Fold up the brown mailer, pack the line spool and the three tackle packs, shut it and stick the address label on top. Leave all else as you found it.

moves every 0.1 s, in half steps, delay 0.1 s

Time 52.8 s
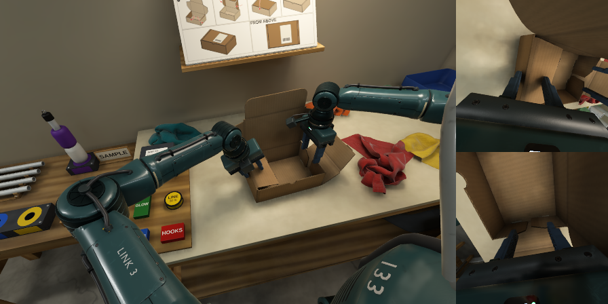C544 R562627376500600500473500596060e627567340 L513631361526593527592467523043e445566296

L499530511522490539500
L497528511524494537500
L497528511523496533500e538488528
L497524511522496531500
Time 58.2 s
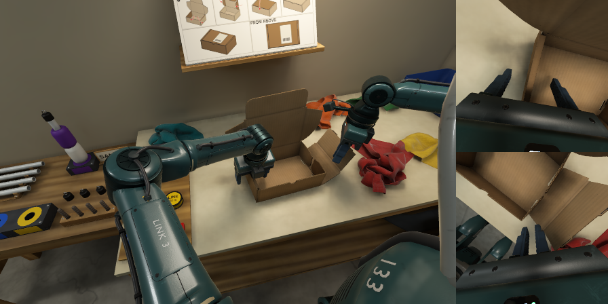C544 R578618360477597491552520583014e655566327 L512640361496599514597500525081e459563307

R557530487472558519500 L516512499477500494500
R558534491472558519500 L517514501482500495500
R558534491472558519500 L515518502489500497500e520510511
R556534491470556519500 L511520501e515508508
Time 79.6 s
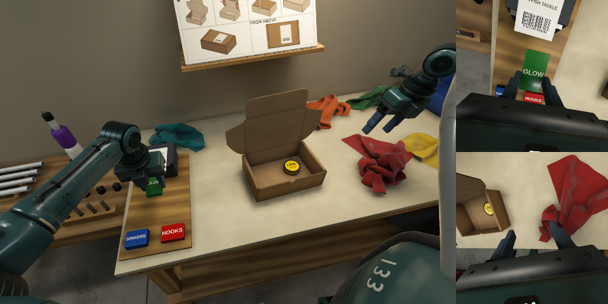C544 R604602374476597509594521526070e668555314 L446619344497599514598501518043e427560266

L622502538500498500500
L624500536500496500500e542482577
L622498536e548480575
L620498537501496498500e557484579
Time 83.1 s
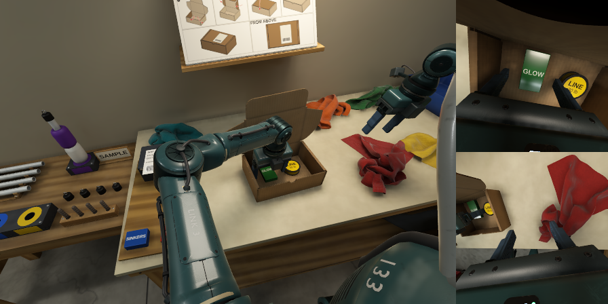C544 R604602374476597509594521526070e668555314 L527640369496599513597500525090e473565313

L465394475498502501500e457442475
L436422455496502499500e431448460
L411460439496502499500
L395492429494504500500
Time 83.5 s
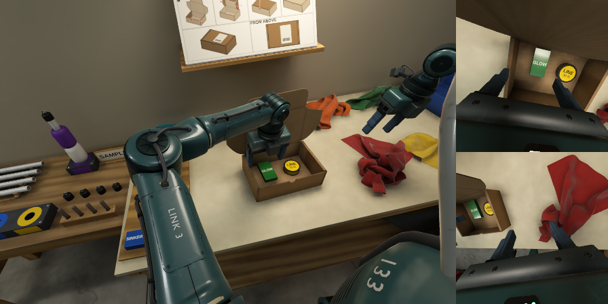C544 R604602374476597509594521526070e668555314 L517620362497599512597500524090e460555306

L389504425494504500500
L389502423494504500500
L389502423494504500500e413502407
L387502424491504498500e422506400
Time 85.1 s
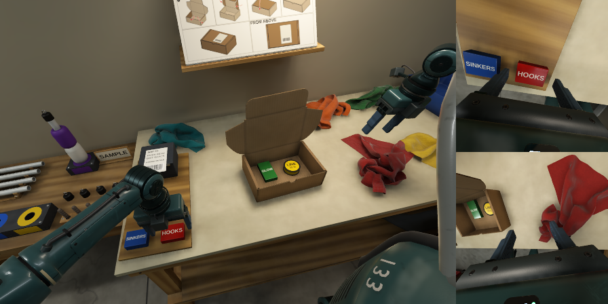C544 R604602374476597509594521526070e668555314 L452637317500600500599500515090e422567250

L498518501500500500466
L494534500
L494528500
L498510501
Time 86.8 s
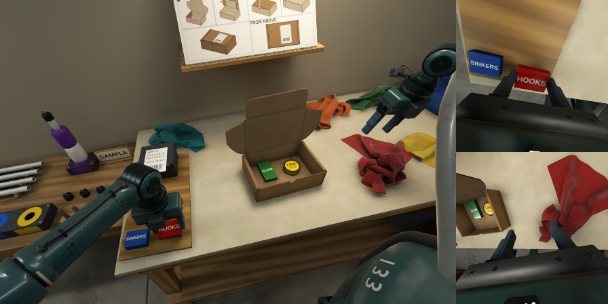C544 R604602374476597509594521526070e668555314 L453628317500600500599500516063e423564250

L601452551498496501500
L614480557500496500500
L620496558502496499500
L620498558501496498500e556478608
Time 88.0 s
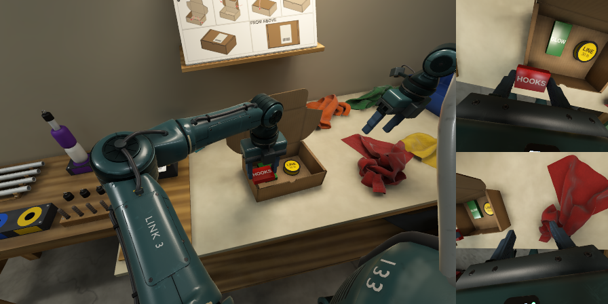C544 R604602374476597509594521526070e668555314 L523620352500600499597501524063e466555309

L533588519
L509596508
L497580503
L496556501e506524505
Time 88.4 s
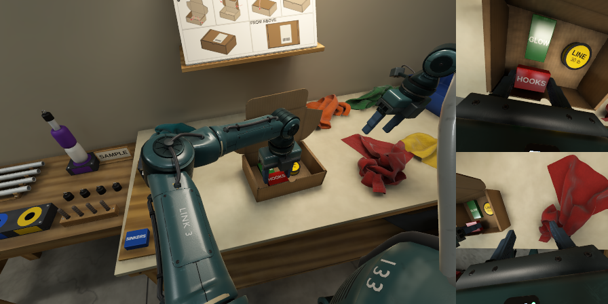C544 R604602374476597509594521526070e668555314 L530638356500600500597500525063e471566313

L498528501
hold
hold
hold
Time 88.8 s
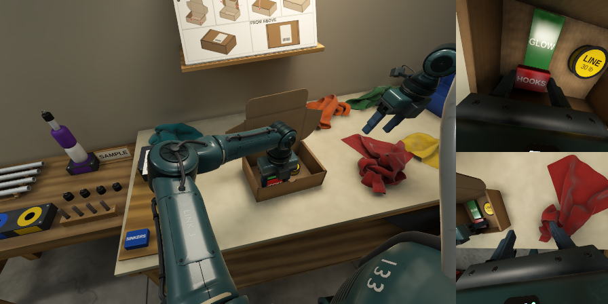C544 R604602374476597509594521526070e668555314 L530643356500600500597500525063e472567313

L500500500
hold
hold
hold
L500500500500500500527
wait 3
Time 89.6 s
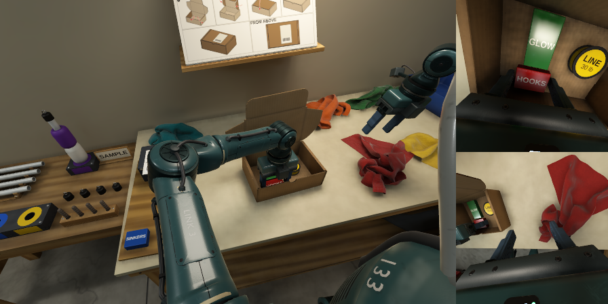C544 R604602374476597509594521526070e668555314 L530643356500600500597500525080e472567313

hold
hold
L500482500
L500436500
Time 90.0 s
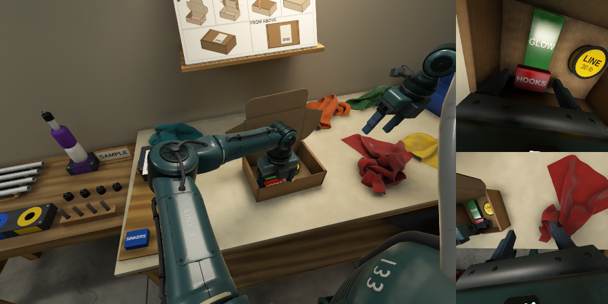C544 R604602374476597509594521526070e668555314 L530643356500600500597500525090e472566313

L492398494
L466392485e463438476
L437418473
L407456463500502500500
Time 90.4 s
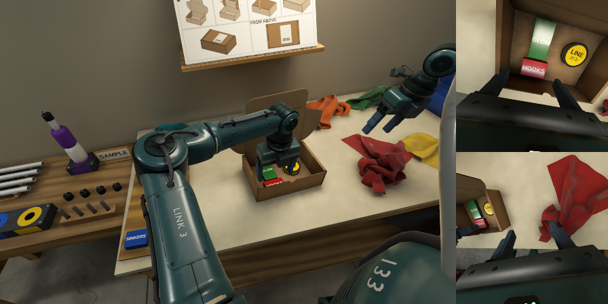C544 R604602374476597509594521526070e668555314 L525624354500600501597500525090e464555308

L388488455500504500500
L381502453498504501500
L381502453498504501500e411502420
L384502454e419500414
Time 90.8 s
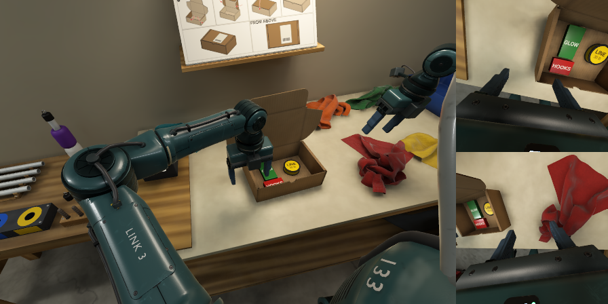C544 R604602374476597509594521526070e668555314 L502620344500600500597500523090e444555293

L384500454500504500500e426506408
L381502453e433514403
L381500453499504502500
L383502452
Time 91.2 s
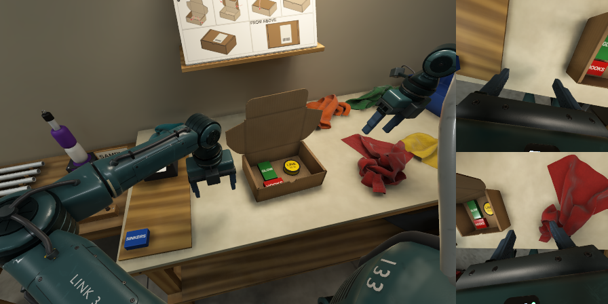C544 R604602374476597509594521526070e668555314 L478621334500600500598500520090e430558273

L381502453501504502500
L381502453
L381500453500502500500
L385502453498502501500
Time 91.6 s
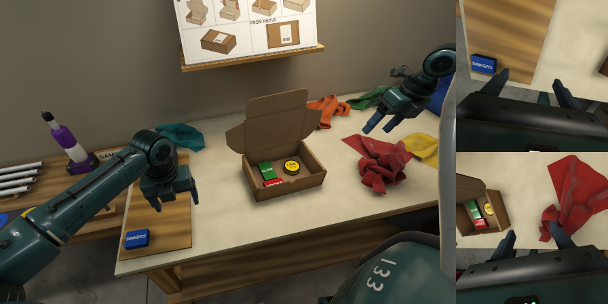C544 R604602374476597509594521526070e668555314 L453621324500600501598500518090e423563252

L388512455499504502500
L400528459
L419548468500502500500
L456574484
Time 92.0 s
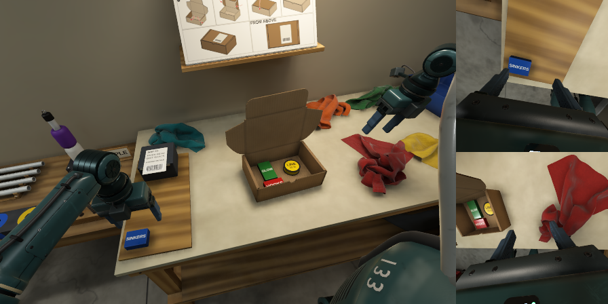C544 R604602374476597509594521526070e668555314 L431625315500600500599500516090e422568239

L482578495
L498548499
L500514500501500502500
hold
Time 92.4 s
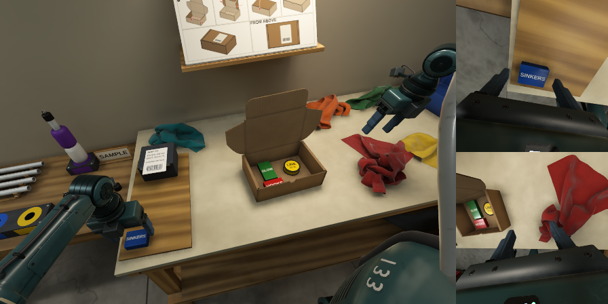C544 R604602374476597509594521526070e668555314 L427637313500600500599500515090e422569239

hold
L501518502500500500465
L501532502e500496508
L500528500
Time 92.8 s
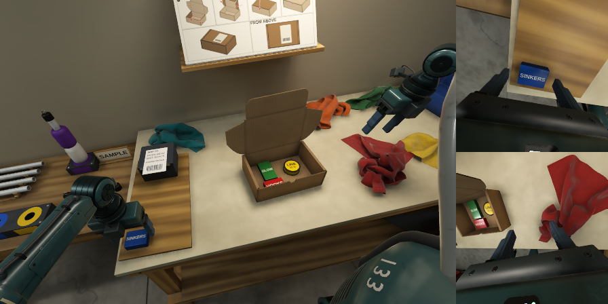C544 R604602374476597509594521526070e668554314 L427639313500600500599500515084e422569240

hold
hold
hold
hold
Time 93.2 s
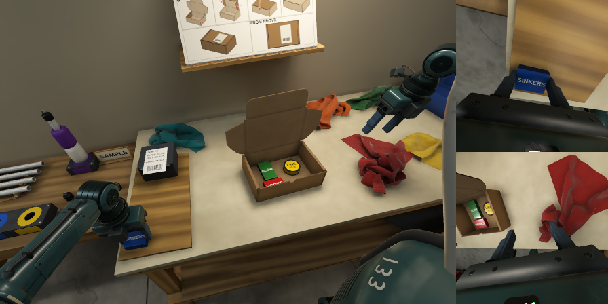C544 R604602374476597509594521526070e668554314 L427641313500600500599500515059e422569240

hold
hold
L501498502
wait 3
L502446499
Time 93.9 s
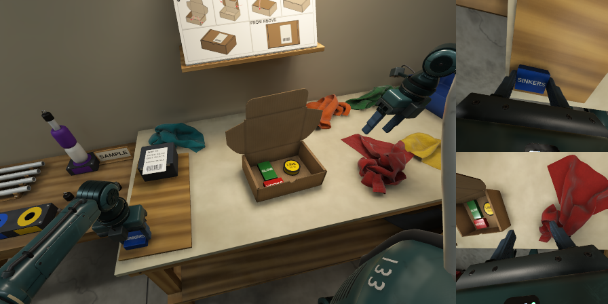C544 R604602374476597509594521526070e668554314 L427641313500600500599500515059e422569240

L509398502
L535388512
L566412524
Re499500498 L595446536500498500500e504474553
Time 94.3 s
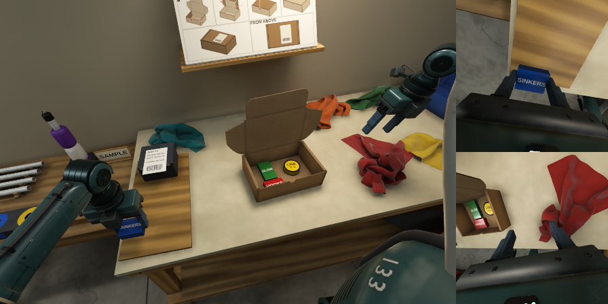C544 R604602374476597509594521526070e668554314 L434622316499600500599501515059e422566242

L611476542499496498500e509468570
L616494544
L616498546500498500500
L616500546500498500500
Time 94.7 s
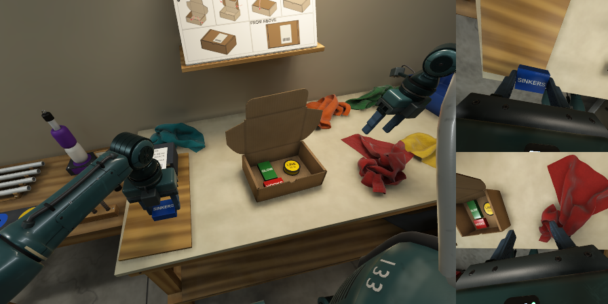C544 R604602374476597509594521526070e668554314 L457619325499600500598501518059e424560258

L618498546499496498500
L618498546
L616498544e552478597
L618500546500498500500e563478598
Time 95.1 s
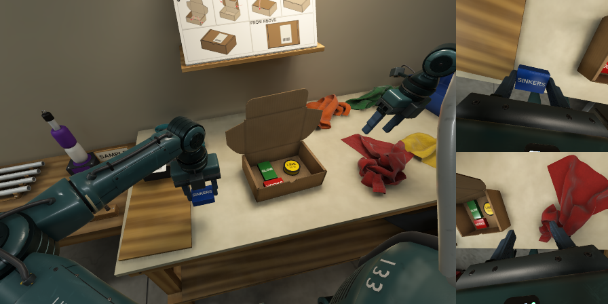C544 R604602374476597509594521526070e668554314 L482619335500600500598501519059e433556279

L616498544500496500500e570484592
L618498546e577490587
L616498546502498499500e583492581
L616498544502496499500e590496575
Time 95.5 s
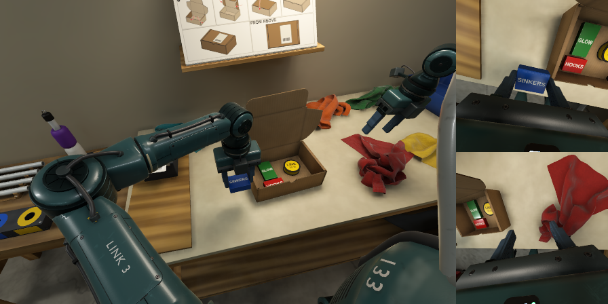C544 R604602374476597509594521526070e668554314 L506619345499600500598501521059e449554298

L618498544e596496567
L618498546499498498500e602502561
L616498546499498498500e606506553
L614502545e610510544
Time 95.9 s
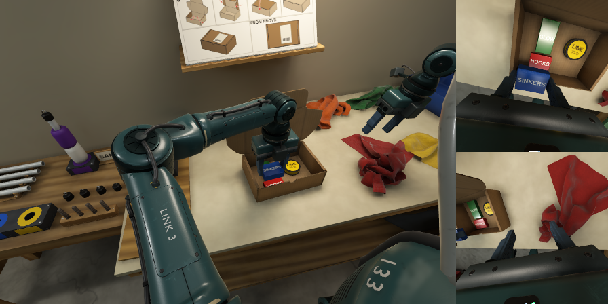C544 R604602374476597509594521526070e668554314 L531619354500600499597501524059e471554311

L609510542502498499500e609516536
L583538533e587532526
L556566525502498499500e562542517
L523590514e533550511
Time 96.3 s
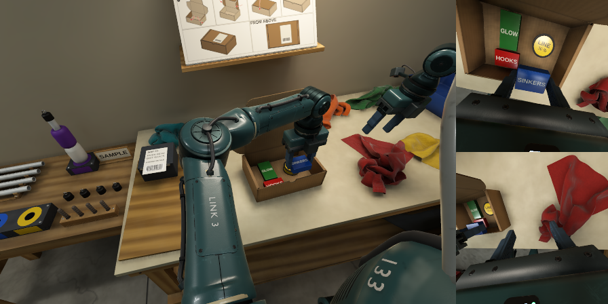C544 R604602374476597509594521526070e668554314 L549627361500600499597501525059e490560317

L504590507e514546506
R500500500 L496574501
L496550501
L498522501
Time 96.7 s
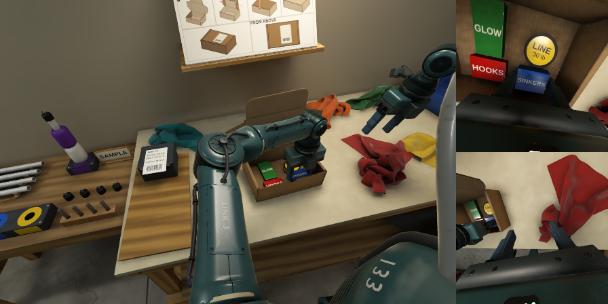C544 R604602374476597509594521526070e668554314 L550642362500600500597500525059e492568318

hold
L498500501
hold
R499500502500498500500 L498502501500500500511
R488500510506488505500
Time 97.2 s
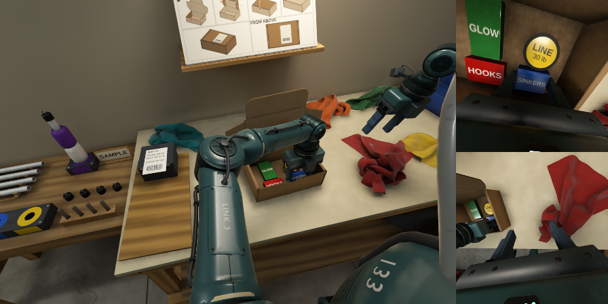C544 R604602374476597509594521526070e668554314 L550643362500600500597500525063e492569318

R477498520513476509500 L500494500
R472498523517470509500 L499452498
R468498526520468511500 L499408498
R470498524518470511500 L486388496504506499500e474432491
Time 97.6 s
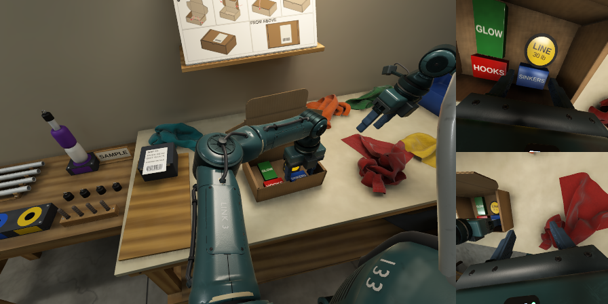C544 R598602379468594514586523547070e667556316 L550634362500600500597500525070e491564318

R470496524518470511500 L469396493510514497500
R470496524518470511500 L437418492519526494500
R470498524518470511500 L412444487526536490500
R469498522518470511500 L399458483530542489500
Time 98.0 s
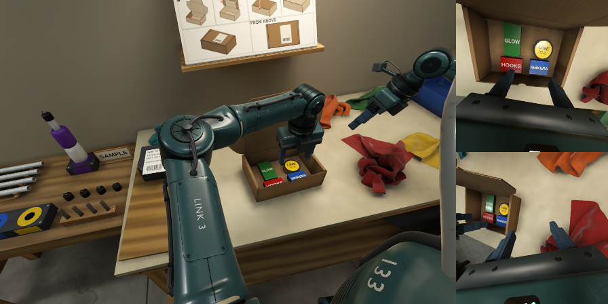C544 R592601384457589517571522567070e665558318 L538616360505599513600494508070e473553312

R471498521518468511500 L396460481533544490500e363492427
R471496521518468511500 L397460485533546490500e371498414
R470496524518470511500 L399464491533546490500
R469498522518470511500 L401468503532546488500
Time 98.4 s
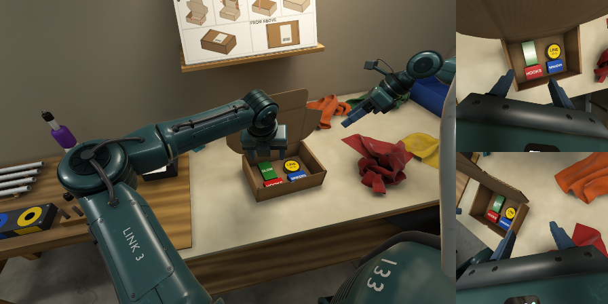C544 R586601388446583517552517584070e663560321 L517608357521593532595488472070e445554294

R471498521518470511500 L407472518534548488500
R471498521518470511500 L416480534534548490500
R471498521518470511500 L424484546534546490500
R471498521518470511500 L428488558534548490500
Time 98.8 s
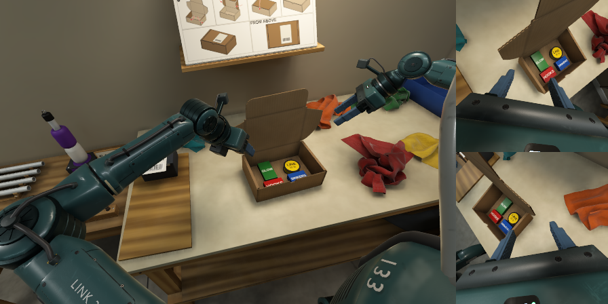C544 R580600393436576514531509595070e659564325 L499603363541581542579491440070e432563279

R472498519518472511500 L434490560534546490500
R483498512512482507500 L460494539523530493500
R495498504505492503500
R500498500
